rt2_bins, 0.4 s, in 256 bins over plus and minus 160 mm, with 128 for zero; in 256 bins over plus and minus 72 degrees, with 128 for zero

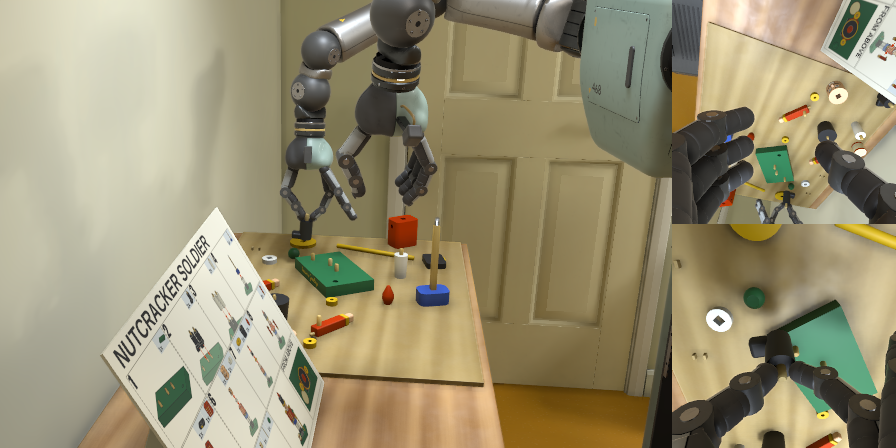R 593 -281 117, 2 17 -99, -99 11 -1, 7, tips 0 -13 144, 23 84 143, 0 11 147, -23 87 141. L 516 178 302, 3 -24 -97, 100 8 1, 45, tips 0 33 145, 23 -30 146, 0 -30 146, -23 -30 146. Base. Camera 668 1179 590, -8 -94 -32, -100 8 2

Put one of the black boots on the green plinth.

0 102 168 127 131 127 164 255 128 128 128 128 128 128 128 128 128 128 128 128 128 128 128 128 128 128 164 128 128 128 128 128 128 128 128 128 128 128 128 128 128 128
